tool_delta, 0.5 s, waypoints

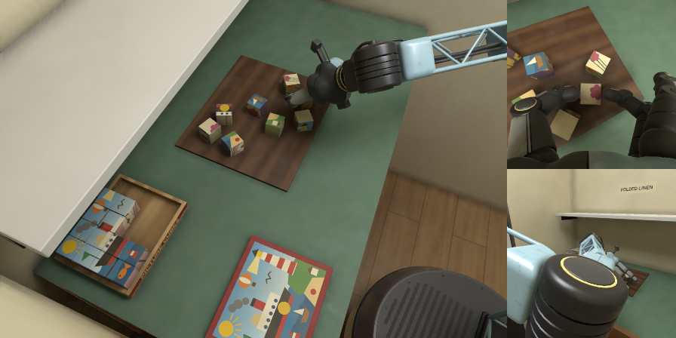R 139 677 674, -36 76 54, 81 -2 58, 35, tips 0 -31 158, 30 111 168, 0 28 160, -30 111 167. Camera 738, 1 84 54, 100 -1 0

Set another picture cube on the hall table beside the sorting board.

R548420494529501465502t500500499i500513490m500501500r500513491
